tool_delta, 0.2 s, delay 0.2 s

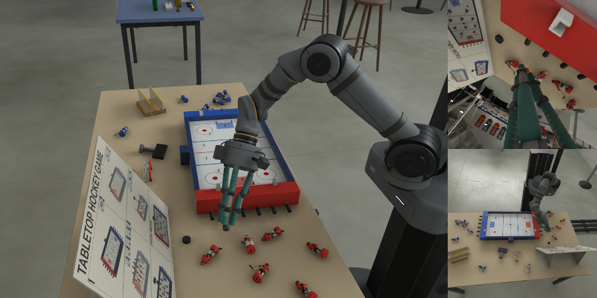R 16 677 694, -22 77 -60, 18 63 75, 21. Base. Camera 739, 1 55 83, 100 -1 0

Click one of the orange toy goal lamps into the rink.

R495505475468506488495 B500500500
